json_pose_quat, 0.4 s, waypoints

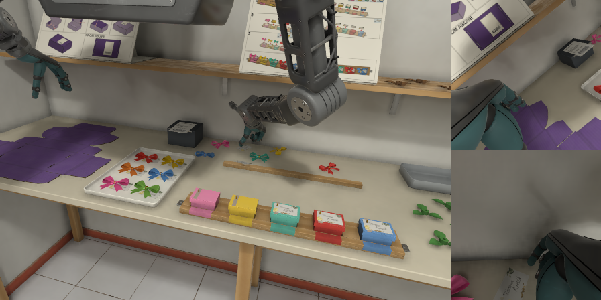R 538 -76 30, 12 32 -94, 93 -36 -1, 43, tips 15 7 119, 15 87 120, 6 44 74, -10 40 66. L 145 475 248, 1 -1 -100, -100 2 -1, 96, tips 15 12 123, 21 -106 124, 4 -106 125, -13 -107 122. Base. Camera -491 -363 476, 85 32 -41, 37 -93 5
{"right": {"position": [0.538, -0.076, 0.030], "rotation": [0.101, -0.814, -0.555, -0.140], "gripper": 0.043, "thumb": [0.015, 0.007, 0.119], "index": [0.015, 0.087, 0.120], "middle": [0.006, 0.044, 0.074], "ring": [-0.010, 0.040, 0.066]}, "left": {"position": [0.145, 0.475, 0.248], "rotation": [0.001, -0.700, 0.715, -0.006], "gripper": 0.096, "thumb": [0.015, 0.012, 0.123], "index": [0.021, -0.106, 0.124], "middle": [0.004, -0.106, 0.125], "ring": [-0.013, -0.107, 0.122]}, "base": [0.000, 0.000, 0.000]}

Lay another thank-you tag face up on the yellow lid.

{"right": {"position": [0.542, -0.068, 0.016], "rotation": [0.098, -0.818, -0.549, -0.142], "index": [0.015, 0.086, 0.120], "ring": [-0.010, 0.041, 0.065]}}
